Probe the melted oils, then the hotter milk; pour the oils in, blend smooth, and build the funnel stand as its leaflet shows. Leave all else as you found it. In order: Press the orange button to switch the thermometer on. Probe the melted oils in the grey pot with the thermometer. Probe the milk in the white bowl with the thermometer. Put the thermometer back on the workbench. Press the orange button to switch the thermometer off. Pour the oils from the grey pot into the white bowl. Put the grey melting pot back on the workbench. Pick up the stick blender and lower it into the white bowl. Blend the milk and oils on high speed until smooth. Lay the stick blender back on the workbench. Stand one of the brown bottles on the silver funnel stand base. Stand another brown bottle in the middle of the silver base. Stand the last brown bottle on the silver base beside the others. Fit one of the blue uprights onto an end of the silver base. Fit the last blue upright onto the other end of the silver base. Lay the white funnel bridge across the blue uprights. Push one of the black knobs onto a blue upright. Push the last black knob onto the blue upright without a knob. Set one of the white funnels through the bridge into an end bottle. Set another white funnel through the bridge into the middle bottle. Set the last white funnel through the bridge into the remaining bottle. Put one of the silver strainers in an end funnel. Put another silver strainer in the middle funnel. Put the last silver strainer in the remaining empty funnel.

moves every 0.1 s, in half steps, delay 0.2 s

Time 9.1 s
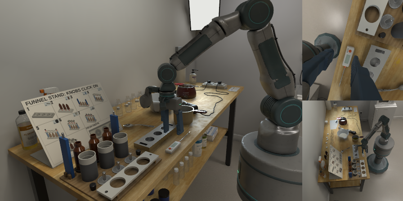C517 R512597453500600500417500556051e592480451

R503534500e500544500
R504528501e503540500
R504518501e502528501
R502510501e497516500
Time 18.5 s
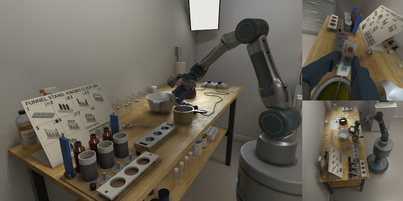C517 R523581523433556452437492577033e610494486

hold
hold
hold
hold
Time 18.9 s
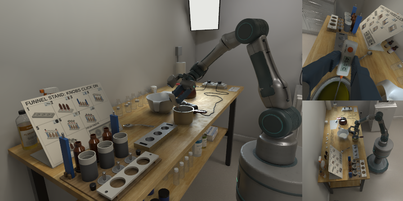C517 R523581523433556452437492578033e610494486

hold
hold
hold
hold
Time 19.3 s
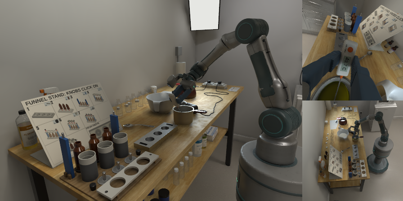C517 R523581523433556452437492578033e610494486

hold
hold
hold
hold
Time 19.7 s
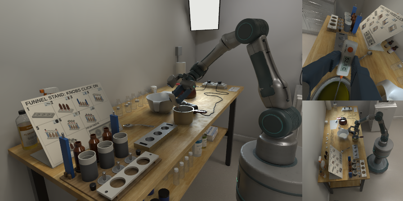C517 R523581523433556452437492578033e610494486

hold
hold
hold
hold
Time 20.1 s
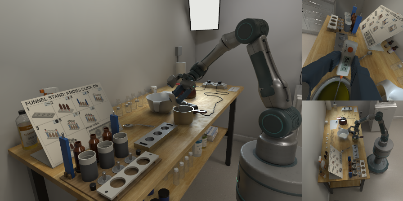C517 R523581523433556452437492578033e610494486

hold
hold
hold
hold
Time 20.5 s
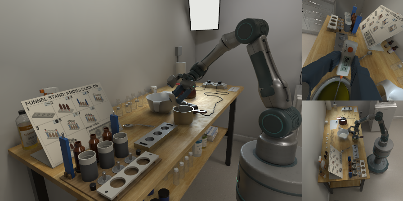C517 R523581523433556452437492578033e610494486

hold
hold
hold
hold
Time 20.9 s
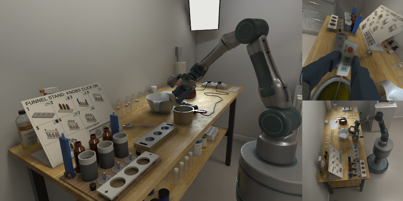C517 R523581523433556452437492578033e610494486

hold
hold
hold
hold
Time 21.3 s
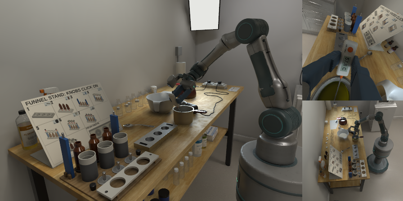C517 R523581523433556452437492578033e610494486

hold
hold
hold
hold
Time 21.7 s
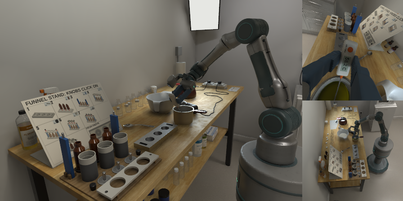C517 R523581523433556452437492578033e610494486

hold
hold
hold
hold
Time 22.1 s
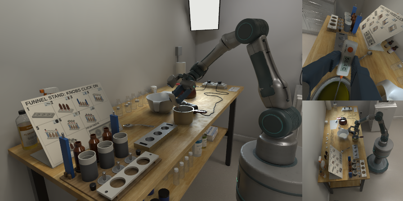C517 R523581523433556452437492578033e610494486

hold
hold
hold
hold
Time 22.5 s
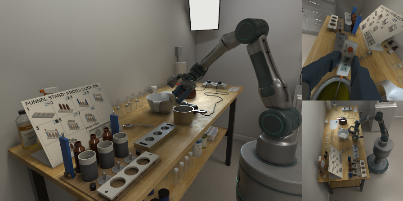C517 R523581523433556452437492578033e610494486

hold
hold
hold
hold
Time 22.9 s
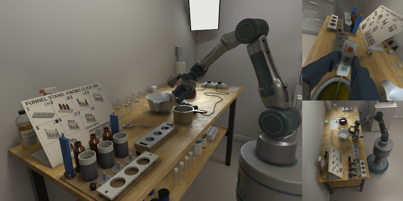C517 R523581523433556452437492578033e610494486

hold
hold
hold
hold
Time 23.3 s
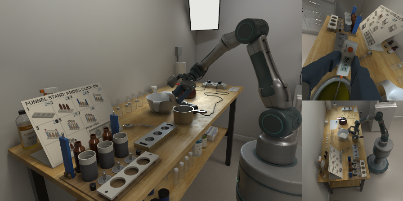C517 R523581523433556452437492578033e610494486

hold
hold
hold
hold
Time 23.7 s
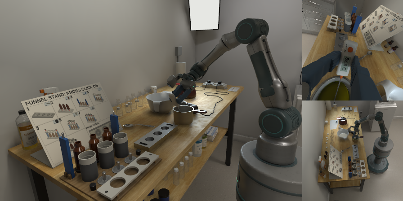C517 R523581523433556452437492578033e610494486

hold
R501466498
R501432498
R502410497
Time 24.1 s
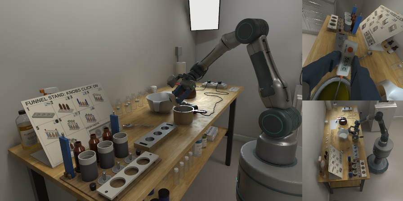C517 R523581523433556452437492578033e610494486

R497408500
R482422527500506500500
R466440557499516502500
R453460585499524502500
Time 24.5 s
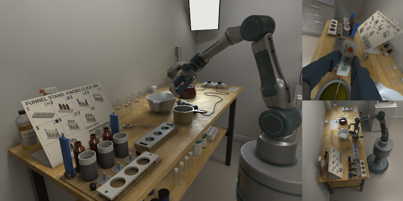C517 R523566523433557452437492578033e613491480

R448472598499528502500
R445478602502530501500
R444478603502530501500
R444478603500530503500
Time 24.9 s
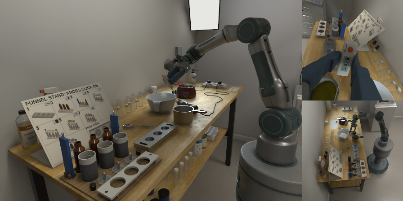C517 R514556539427557461449493586033e610494486

R444478603500530503500
R444478603502530501500
R444478603502530501500
R444478603502530501500
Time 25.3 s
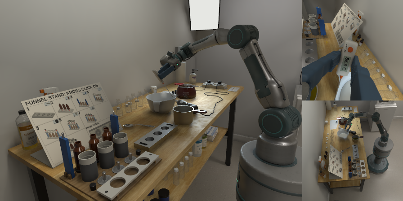C517 R503552561421556476467493594033e604501496

R449482597503530502500
R465502566503522502500
R482520534500512503500
R494520511500506503500
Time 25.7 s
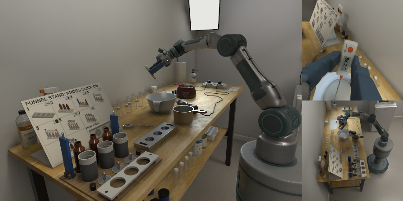C517 R491549583418557493487493599033e596510507

R499510502
hold
hold
hold
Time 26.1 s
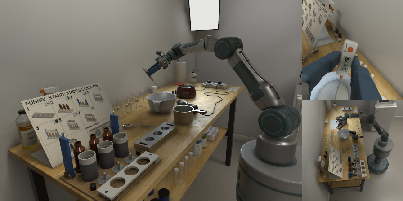C517 R489552588417556498493493599033e594513509

R502528497502500497500
R504560495
R502582494500498497500
R502584494500498497500
